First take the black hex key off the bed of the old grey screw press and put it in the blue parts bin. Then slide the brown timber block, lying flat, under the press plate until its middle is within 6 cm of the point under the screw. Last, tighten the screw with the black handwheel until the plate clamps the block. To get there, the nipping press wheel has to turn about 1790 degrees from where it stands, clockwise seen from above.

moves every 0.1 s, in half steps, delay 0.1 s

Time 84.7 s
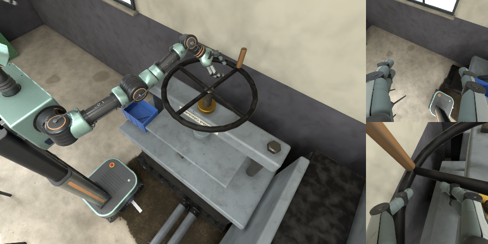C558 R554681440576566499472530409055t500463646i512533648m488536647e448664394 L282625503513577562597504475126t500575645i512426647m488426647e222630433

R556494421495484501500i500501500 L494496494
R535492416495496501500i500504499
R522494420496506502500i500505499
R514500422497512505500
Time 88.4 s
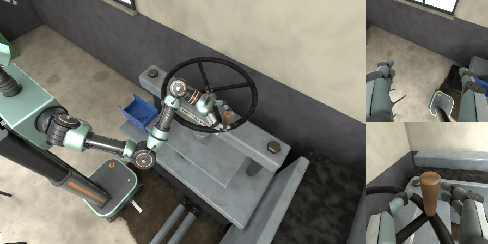C558 R545666355584539461458500409056t500463646i512536647m488536647e459695331 L282625503513577562597504475126t500575645i512426647m488426647e222630434

hold
hold
hold
R513502489500498496500t500507500i500493500m500493500
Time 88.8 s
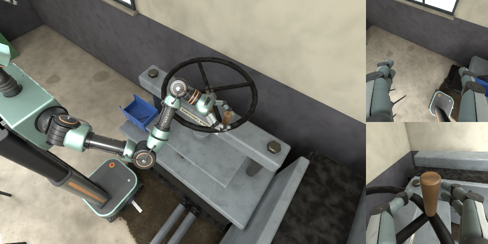C558 R545666355583539461458500409056t500463646i512536647m488536647e459695331 L282625503513577562597504475126t500575645i512426647m488426647e222630434

R530508481499496490500t500512500i500488500m500488500
R535512472498496492500t500512500i500488500m500488500
R530514469497498494500t500513500i500487500m500488500
R520508477t500512500i500487500m500488500
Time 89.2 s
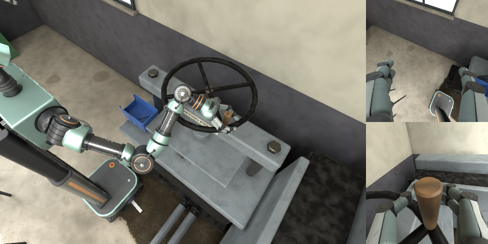C558 R551667352586534462459501409037t500472646i512527647m488527647e459694326 L282625503513577562597504475126t500575645i512426647m488426647e222630434

R506504490499502497500t500505498i500496499m500496499
R467502504493510491500t500515494i500489496m500489496
R425504514487518483500t500503499i500498499m500498499
R398498512485518477500t500510497i500491498m500492498
